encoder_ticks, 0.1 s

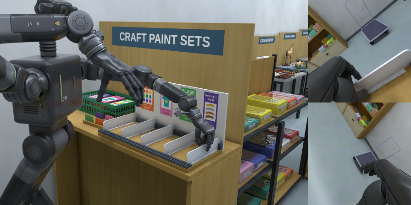R joints 4 122 19 119 106 -62 39, 384 -327 404, 0 0 -100, 100 0 0, 96, tips 15 -12 123, 21 106 124, 4 106 125, -13 107 122, -28 104 102. L joints 80 34 -101 66 91 -30 -1, 633 174 63, 6 -5 -100, -84 54 -7, 8, tips 16 -31 124, 16 -63 126, 6 -44 68, -10 -41 62, -21 -39 56. Torso joints 375. Base. Camera 617 -1096 613, -17 95 -26, 98 18 2
2090,3439,2260,3399,3258,1347,2494,96,15,-12,123,21,106,124,4,106,125,-13,107,122,-28,104,102,2964,2436,897,2794,3081,1702,2037,8,16,-31,124,16,-63,126,6,-44,68,-10,-41,62,-21,-39,56,375,0,0,2048

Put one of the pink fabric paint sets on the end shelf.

2089,3438,2260,3399,3258,1347,2494,96,15,-12,123,21,106,124,4,106,125,-13,107,122,-28,104,102,2964,2436,897,2794,3081,1702,2037,7,15,-30,124,15,-63,126,6,-42,72,-10,-41,63,-21,-40,57,375,0,0,2048
